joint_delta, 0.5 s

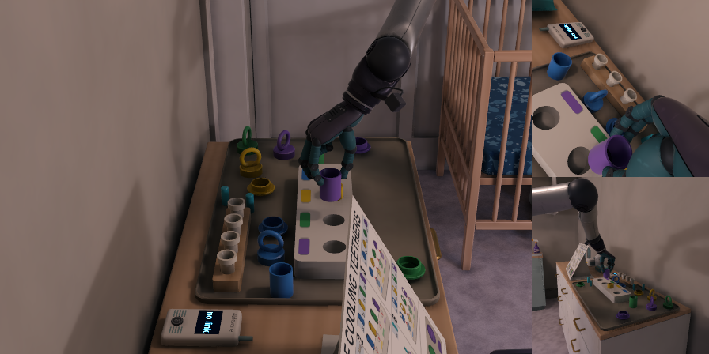R joints 42 84 67 106 51 -47 -110, 573 99 137, 0 0 -100, 96 26 0, 32, tips 15 21 124, 24 68 126, 6 69 125, -10 43 56, -22 41 51. Torso joints 893. Base. Camera 665 1368 839, 2 -87 -48, -100 0 -4

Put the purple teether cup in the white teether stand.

R360550503437467465541486t502523494i498487496m500491497r500499500l500500500 T501 B500500500
